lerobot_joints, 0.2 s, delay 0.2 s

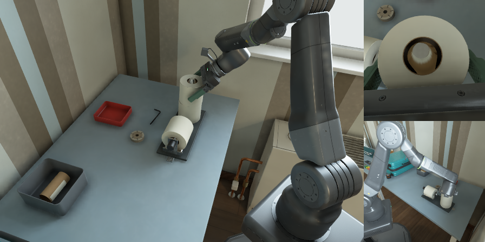R joints 19 42 79 54 54 79, 628 -80 913, 45 54 -71, 77 -64 0, 110. Torso joints 414. Camera 14 536 1530, 54 -51 -67, -66 -75 4
{"j1.pos": 19.0, "j2.pos": 42.1, "j3.pos": 79.2, "j4.pos": 54.3, "j5.pos": 54.2, "j6.pos": 79.2, "grip.pos": 100, "t1.pos": 414.0}

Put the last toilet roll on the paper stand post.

{"j1.pos": 21.1, "j2.pos": 38.5, "j3.pos": 79.5, "j4.pos": 52.2, "j5.pos": 57.7, "j6.pos": 81.0, "grip.pos": 100, "t1.pos": 414.0}
